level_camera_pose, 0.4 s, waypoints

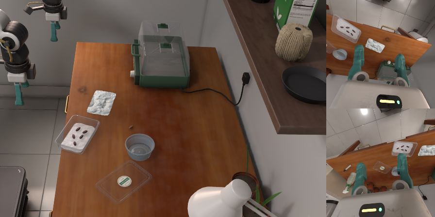R -344 809 970, 0 100 0, -8 0 100, 72. L -316 812 1329, 0 100 0, -8 0 100, 72. Camera 1141, 6 65 76, 100 -9 0
R414702492500600500492500600072 L421703582500600500492500600072

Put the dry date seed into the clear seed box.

R414727492 L421728582
